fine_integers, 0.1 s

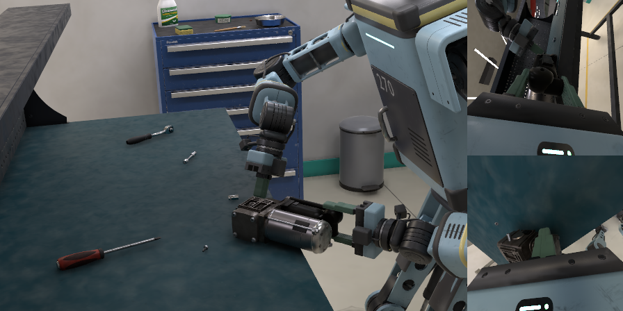R 413 -57 38, 31 30 -90, -62 -65 -43, 0. L 275 70 38, 72 -70 1, 2 0 -100, 60. Base. Camera 663 1385 697, -13 -93 -34, -99 15 -5
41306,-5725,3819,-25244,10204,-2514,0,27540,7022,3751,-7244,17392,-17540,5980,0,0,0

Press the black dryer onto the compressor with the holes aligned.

41330,-5741,3814,-25244,10207,-2514,100,27513,7108,3751,-7249,17390,-17535,7580,22,-22,-5
